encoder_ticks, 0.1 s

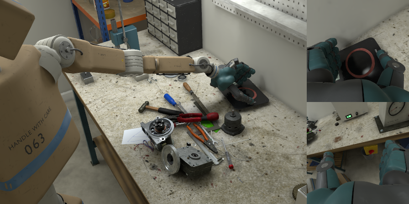R joints 14 39 70 99 -65 32, 595 -336 89, 52 72 -46, 66 -68 -32, 156, tips 0 -96 181, 43 93 184, 14 93 184, -14 93 184, -43 93 184. L joints 20 53 33 -96 23 -144, 582 818 58, 74 33 -58, 25 -94 -23, 124, tips 0 77 181, 43 -73 184, 14 -73 184, -14 -73 184, -43 -73 184. Torso joints 647. Camera 712 -650 1046, -31 75 -58, 95 31 -10
2209,2494,2840,3178,1309,2411,156,0,-96,181,43,93,184,14,93,184,-14,93,184,-43,93,184,2280,2652,2425,961,2310,408,124,0,77,181,43,-73,184,14,-73,184,-14,-73,184,-43,-73,184,647

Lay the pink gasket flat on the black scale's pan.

2209,2494,2840,3177,1309,2412,156,0,-96,181,43,93,184,14,93,184,-14,93,184,-43,93,184,2281,2649,2422,953,2308,406,135,0,86,179,43,-74,184,14,-74,184,-14,-74,184,-43,-75,184,647
